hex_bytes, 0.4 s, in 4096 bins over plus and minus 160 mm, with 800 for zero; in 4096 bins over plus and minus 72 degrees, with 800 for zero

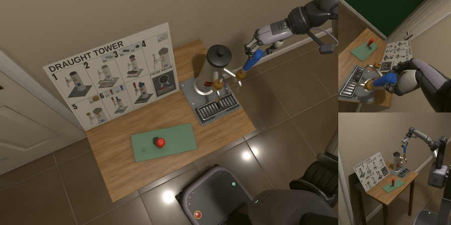R 289 525 354, 1 100 0, -100 1 -6, 26, tips 12 19 104, 20 57 106, 6 58 105, -8 34 51. Base. Camera 1668, 6 95 31, 100 -7 0

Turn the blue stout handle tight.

804801806801809D48DEF80B83D7E97F97E07EA7F67E77F080080D7E3800800800
